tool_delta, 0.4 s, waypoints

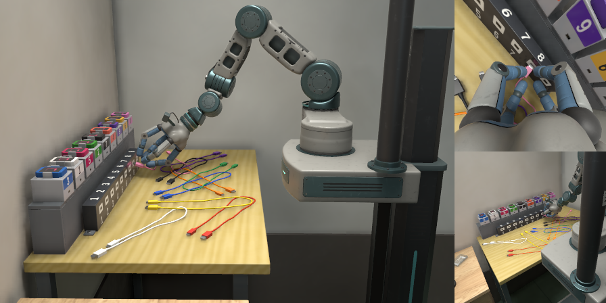R -256 423 1435, -77 61 -17, -17 5 98, 24, tips 0 -22 157, 22 0 157, 0 22 157, -22 0 158. Base. Camera 479, 0 27 96, 100 0 0

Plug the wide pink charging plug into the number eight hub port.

R495501503500500500486t500508500i492500500m500492500r508500500 B500500501
